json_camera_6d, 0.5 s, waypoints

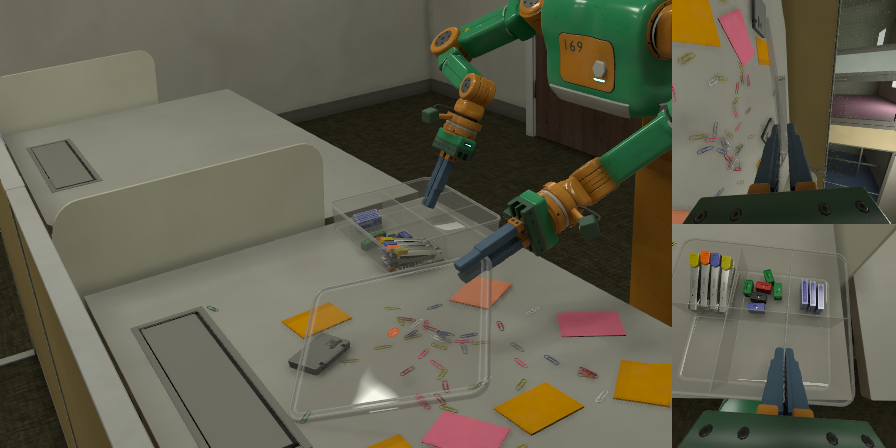R 181 -45 1621, -38 91 18, -40 -33 86, 2. L 179 62 1151, -82 54 -18, -37 -76 -53, 9. Camera 668, -10 -91 -40
{"right": {"position": [0.181, -0.045, 1.621], "rotation": [-0.837, -0.252, -0.487, -0.398, -0.331, 0.856], "gripper": 0.002}, "left": {"position": [0.179, 0.062, 1.151], "rotation": [0.426, 0.372, -0.825, -0.374, -0.758, -0.535], "gripper": 0.009}}

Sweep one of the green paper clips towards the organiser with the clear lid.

{"right": {"position": [0.180, -0.043, 1.621], "rotation": [-0.838, -0.246, -0.486, -0.399, -0.330, 0.856], "gripper": 0.004}, "left": {"position": [0.192, 0.060, 1.153], "rotation": [0.427, 0.371, -0.825, -0.375, -0.757, -0.535], "gripper": 0.006}}
